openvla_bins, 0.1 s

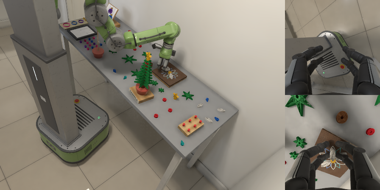R 122 -174 1285, -14 67 73, 33 -66 68, 14, tips 18 -15 146, 18 15 145, -18 16 146, -18 -15 146. L -733 -113 1492, -11 92 37, -32 -39 86, 50, tips 18 33 147, 18 -33 147, -18 -33 147, -18 33 147. Base. Camera 1630, 13 -67 -73

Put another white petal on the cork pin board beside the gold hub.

128 129 129 128 128 128 30 128 128 128 128 128 128 128 128 128 128 128 128 128 128 128 128 128 128 102 128 128 128 128 128 128 128 128 128 128 128 128 128 128 128
